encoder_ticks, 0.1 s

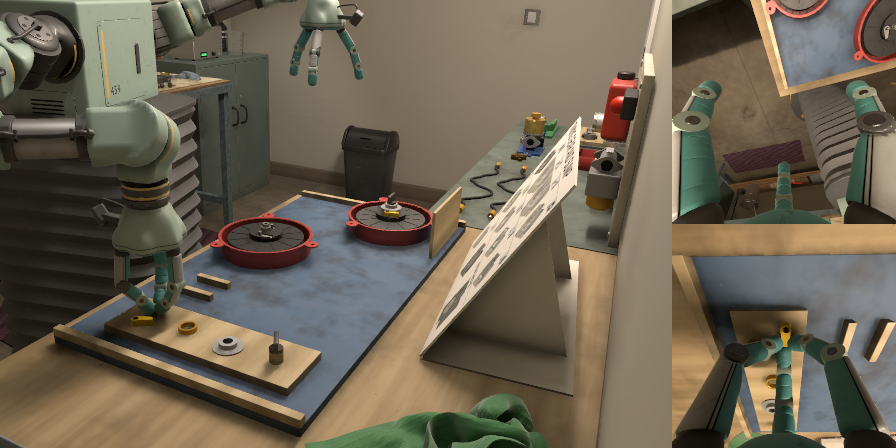R joints 49 78 -54 110 -133 108 131, 387 -457 39, 0 0 -100, 72 70 0, 3, tips 0 -10 147, 10 7 147, -6 3 146. L joints 113 26 -91 92 -111 122 -65, 491 108 289, 0 0 -100, 0 -100 0, 142, tips 0 82 147, 71 -41 147, -71 -41 147. Torso joints 368. Base. Camera 767 -1119 452, -18 91 -37, 98 20 3
2605,2932,1434,3301,529,3273,3540,3,0,-10,147,10,7,147,-6,3,146,3334,2345,1016,3093,785,3436,1312,142,0,82,147,71,-41,147,-71,-41,147,368,0,0,2048

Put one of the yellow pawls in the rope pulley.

2624,2932,1436,3306,526,3301,3531,0,0,-6,145,6,3,144,-4,2,145,3334,2345,1016,3094,785,3436,1312,142,0,82,147,71,-41,147,-71,-41,147,368,0,0,2048
